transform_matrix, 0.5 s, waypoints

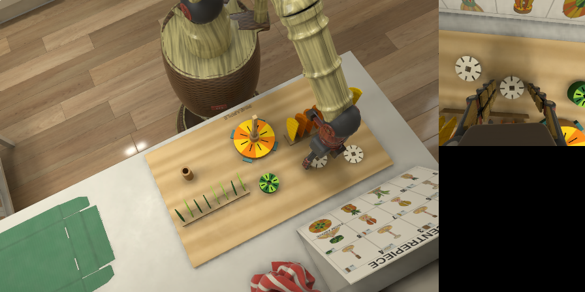R 498 285 31, 0 0 -100, 45 -90 0, 76. Camera 780 29 1028, -34 -4 -94, 12 99 -8
matrix: 0.895 0.445 0.005 0.498 0.445 -0.895 0.003 0.285 0.006 0.000 -1.000 0.031; gripper: 0.076

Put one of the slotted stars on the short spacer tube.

matrix: 0.895 0.445 0.006 0.498 0.445 -0.895 0.004 0.285 0.007 -0.001 -1.000 0.032; gripper: 0.047
